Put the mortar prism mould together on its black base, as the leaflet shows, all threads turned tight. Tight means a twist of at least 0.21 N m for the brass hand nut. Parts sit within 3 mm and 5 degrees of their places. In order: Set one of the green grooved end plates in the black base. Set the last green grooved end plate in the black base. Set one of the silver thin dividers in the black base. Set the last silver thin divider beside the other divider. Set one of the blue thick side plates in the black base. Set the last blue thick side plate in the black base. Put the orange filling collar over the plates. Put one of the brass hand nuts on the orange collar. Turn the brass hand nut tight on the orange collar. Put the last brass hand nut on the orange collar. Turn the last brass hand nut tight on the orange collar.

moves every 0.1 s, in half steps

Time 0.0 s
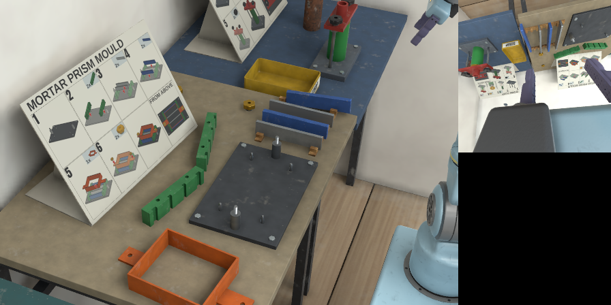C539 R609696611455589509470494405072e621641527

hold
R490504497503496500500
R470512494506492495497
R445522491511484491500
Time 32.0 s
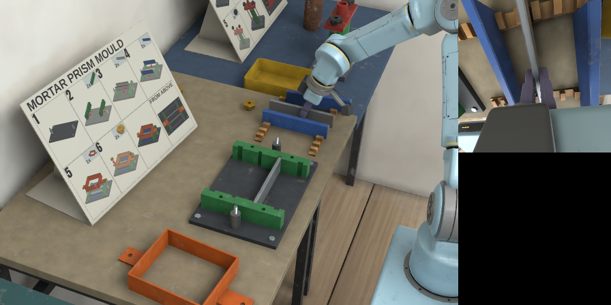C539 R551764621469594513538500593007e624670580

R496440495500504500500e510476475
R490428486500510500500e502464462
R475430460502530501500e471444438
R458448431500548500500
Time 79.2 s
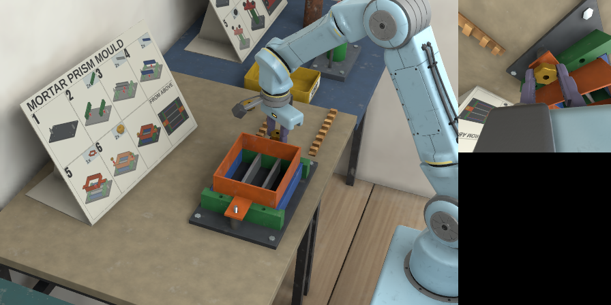C539 R530755586499600499562499422032e579655545

R514498508501608498500e491496481
R514498505501608498510
R510498503501576498500
R506498502500532500500
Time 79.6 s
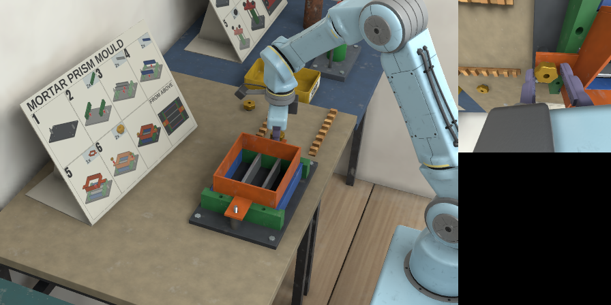C539 R533754587500600500484499401042e577654541

hold
hold
R500502500
hold
R500500500500498500500
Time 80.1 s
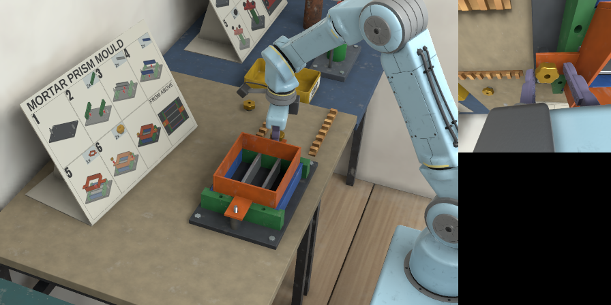C539 R533754587499600499481499402042e577654541

R493500503500466500500
R487500505500422500500
R483502503500398500500
R483500496500392500500
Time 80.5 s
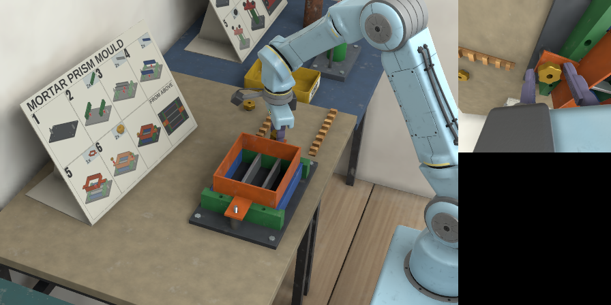C539 R531754588499600499529500404042e578655544

R484500491498392499500
R485500487498392499500e514504522
R487502484500392500500e517502522
R493500483500392500500
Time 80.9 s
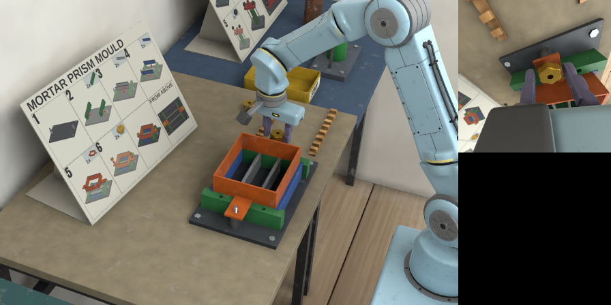C539 R528754586500600499586499448042e581655548

R496500482500394500500
R499500480500392500500
R504500481500392500500
R507500483500392500500
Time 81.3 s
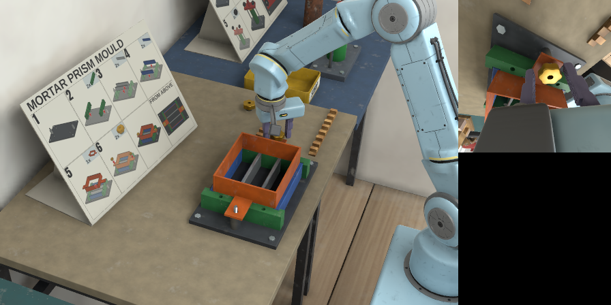C539 R527754581501600500592499538042e584655551

R512500484498392499500e529500518
R515500486498392499500
R519500491499394502500
R519500494499392502500
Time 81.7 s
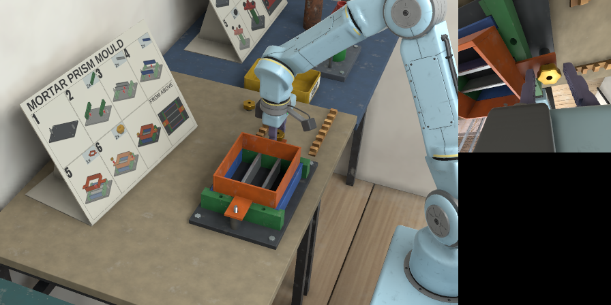C539 R530755578501600500544499590042e591655554

R518500498500392500500
R519500501500390500500
R518500506500394500500e534506529
R517500510500396500500
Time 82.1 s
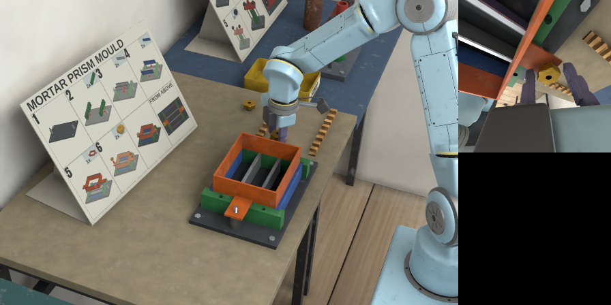C539 R535754578500600501454499589042e597656559

R515500513499396502500
R511500515499398502500
R508500516500398500500
R504500518500400500500e527524539
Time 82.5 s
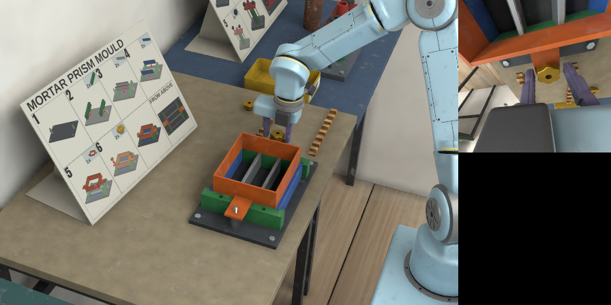C539 R537754582500600501405500530042e603659566

R500500517500402500500e528532547
R496502517500404500500
R491502513500412500479e512532538
R493500507500448500500e508524527
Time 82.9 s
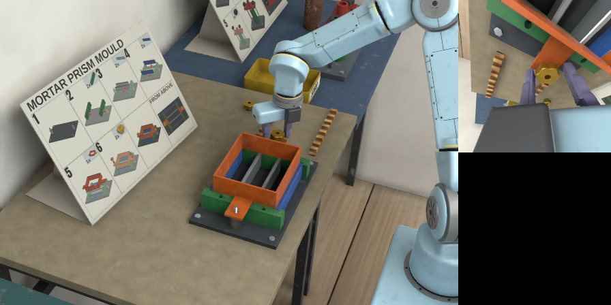C539 R537754585499600501409500459042e608665575

R494500501500484500500
R497500498500498500500
hold
hold
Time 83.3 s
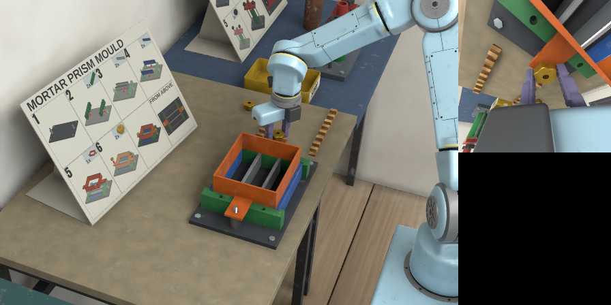C539 R536754585499600501412500452032e608667576

hold
hold
R503500492498544499500e476466458
R504500488500590500500e465450436
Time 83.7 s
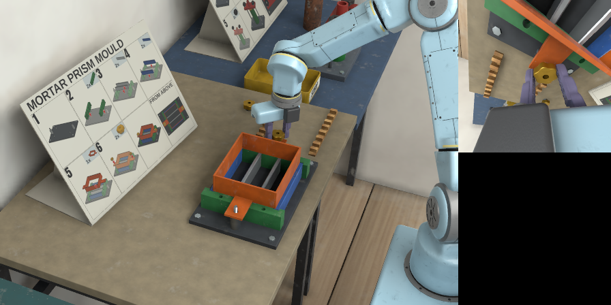C539 R536754585500600500404500474031e606664573

R502500484500604500500e471464448
R499500484500606500500e476476458
R496500485500606500500e476482465
R492500487500606500500e473484469
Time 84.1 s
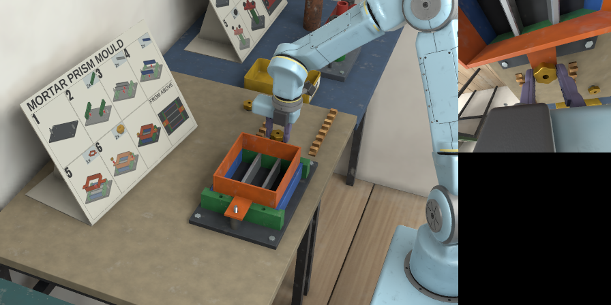C539 R536755581500600500414499552031e600657563

R489500487501606498500e472486470
R485500490501604498500
R483500493500606500500
R481500496500608500500
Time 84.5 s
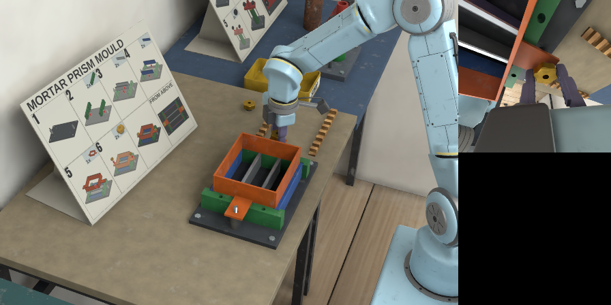C539 R534755579501600501479500598031e594655556

R480500501500608500500
R480500503500610500500
R480500508500610500500
R482500512502610501500
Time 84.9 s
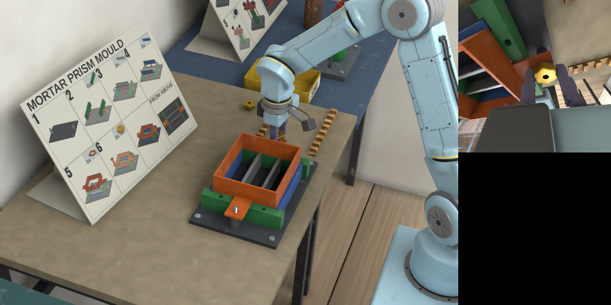C539 R531755579501600500559500581031e588654551

R485500514502610501500e478504489
R487500518502608501500
R491500520503610500500
R495500521503608500500
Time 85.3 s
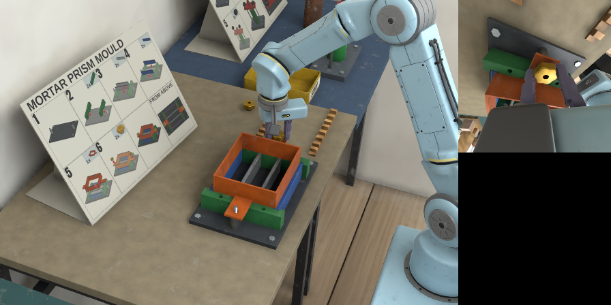C539 R529755582500600499599500511031e583655548

R498500520503610500500
R502500521503610500500
R506500519503610500500e486500488
R510500517503610500500
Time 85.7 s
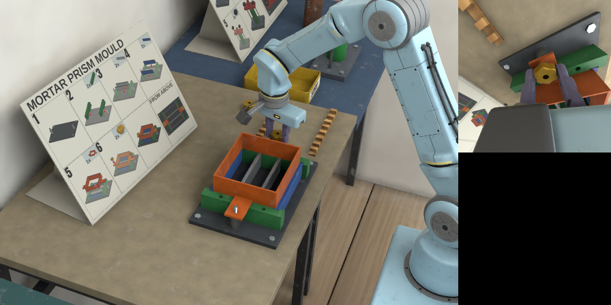C539 R529755585500600499574500433031e579655545

R512500514501610498500
R515500510501610498500
R517498507503612500500
R517498504503612500510
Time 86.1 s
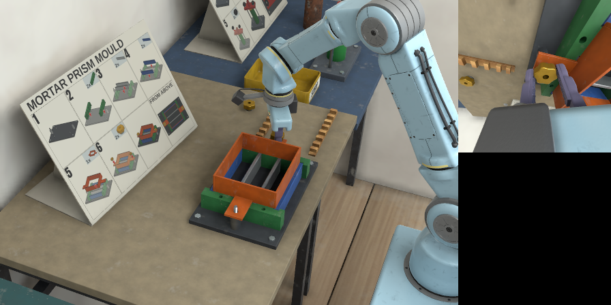C539 R532755587499600499499499400031e576654540

R513498502500580500500
R507500500500536500500
R503500502
hold
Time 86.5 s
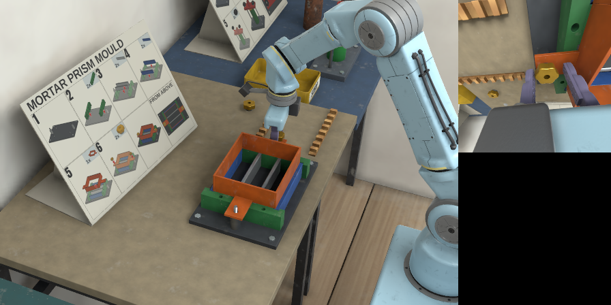C539 R534755587499600499473499404041e574654538

hold
hold
R492500504500454500500
R485500507500406500500e514504529
R482502502500390500500e515504530
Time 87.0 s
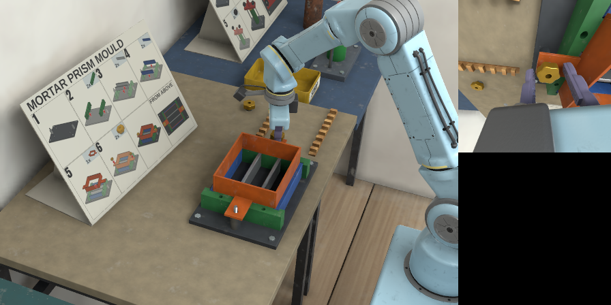C539 R532755588499600500497500400041e576654541

R482502494498390499500e513504524
R483500490498390499500
R486500488500392500500
R487500484500390500500
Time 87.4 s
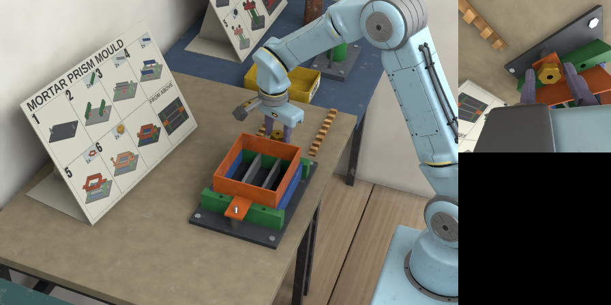C539 R529755587500600499573500432041e578655545

R491502481498392499500
R497502480498390499500
R501500481500390500500
R503498482500392500500e526498516
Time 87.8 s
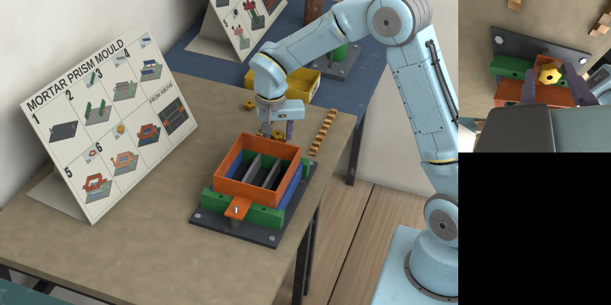C539 R527755582501600500598499519041e582655548

R507500483500390500500
R513502485498392499500
R515500486498392499500
R517500490499392502500
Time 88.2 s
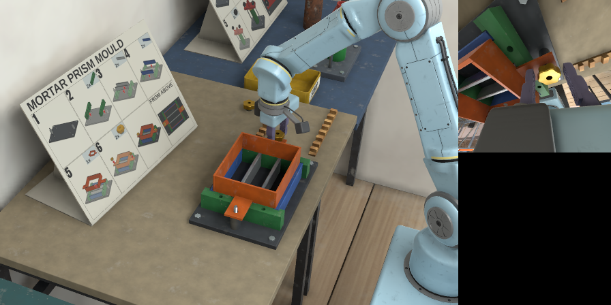C539 R529755579501600500560499580041e587654552

R519498494499390502500
R520498499500392500500
R519500504500394500500e533504526
R518502506500396500500
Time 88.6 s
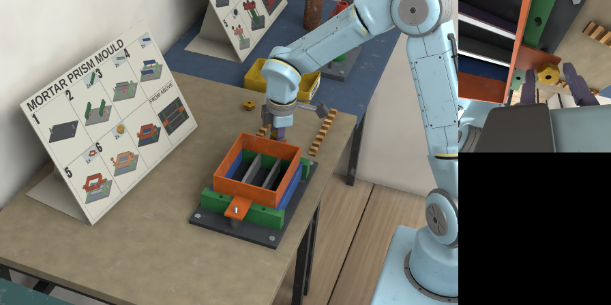C539 R533755578501600501481499598041e594655556

R517502510500396500500
R514500512499396502500
R511500515499396502500
R507500517500398500500
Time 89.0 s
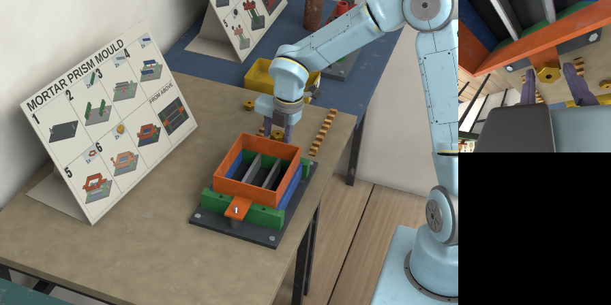C539 R537755581500600501411499546041e600657562

R503500520500398500500e525522537
R501500520500398500500e524526542
R494500518500396500500
R490500510500416500479e512528538
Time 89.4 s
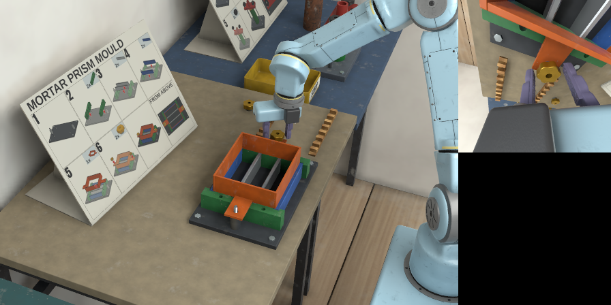C539 R537755585499600501405500470041e605662570

R492502504500458500500
hold
R500500500500500500500
hold
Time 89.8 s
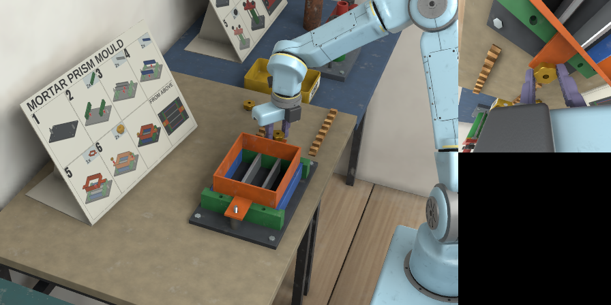C539 R536755585499600501412500452032e606664573

hold
hold
hold
R503500495498544499500e482478470
R504500488498590499500
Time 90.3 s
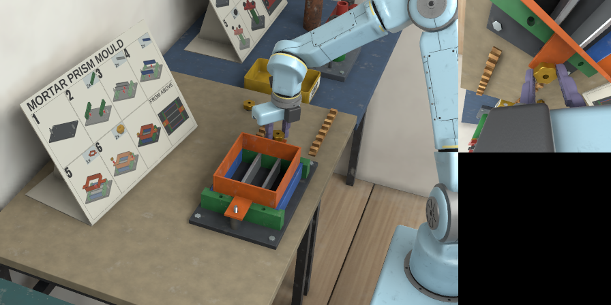C539 R536755585499600500407499464031e604662570

R502500484501606498500
R499500484501606498500
R495500487500604500500
R490500486500606500500
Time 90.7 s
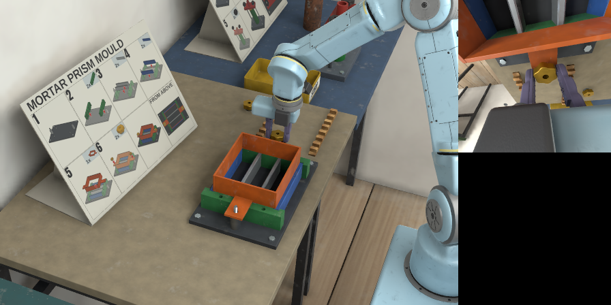C539 R536755582500600500410499543031e599657562

R488500489501604498500
R485500490501604498500e473492476
R483500493500606500500
R481500496500606500500
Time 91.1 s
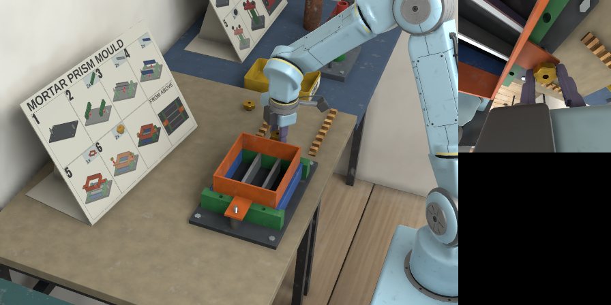C539 R534755579500600501469500595031e594654556

R481500499500608500500
R480500503500610500500
R481500506500610500500
R483500510502608501500
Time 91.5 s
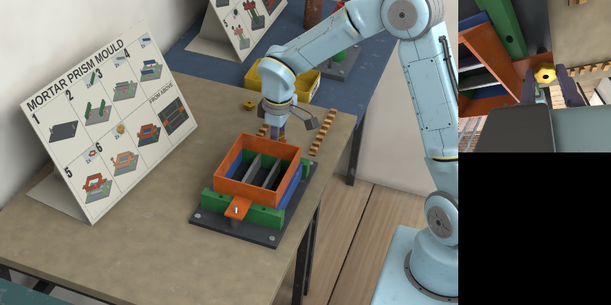C539 R531755579501600500541500591031e587654551

R485500514502608501500e476504488
R488500516502608501500e480504491
R492500519503610500500e478504487
R494500518503610500500e478504487
